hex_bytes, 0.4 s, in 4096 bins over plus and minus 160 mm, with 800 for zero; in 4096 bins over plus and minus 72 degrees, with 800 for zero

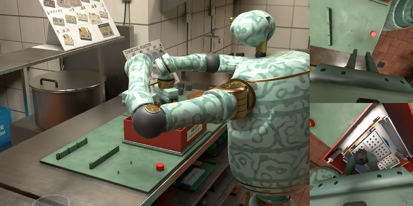R 39 580 1547, 0 100 0, -52 0 86, 34. L -56 529 1309, 0 100 0, 87 0 -49, 25. Base. Camera 1567, 0 32 95, 100 1 0

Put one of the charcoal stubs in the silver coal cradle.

7FF7F28A37F47F8800BC0800800800800800800C4B800800800
